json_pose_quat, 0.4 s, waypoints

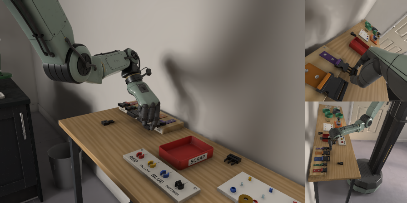R 574 139 45, 0 0 -100, -8 -100 0, 14, tips 20 33 148, 20 79 150, 8 54 76, -14 51 67. Camera 9 -523 437, 63 71 -33, 76 -65 3
{"arm": {"position": [0.574, 0.139, 0.045], "rotation": [0.001, -0.999, 0.039, 0.000], "gripper": 0.014, "thumb": [0.020, 0.033, 0.148], "index": [0.020, 0.079, 0.150], "middle": [0.008, 0.054, 0.076], "ring": [-0.014, 0.051, 0.067]}}

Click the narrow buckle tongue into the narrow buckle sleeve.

{"arm": {"position": [0.594, 0.138, 0.045], "gripper": 0.000, "thumb": [0.025, 0.070, 0.134], "index": [0.027, 0.043, 0.136], "ring": [-0.014, 0.052, 0.068]}}
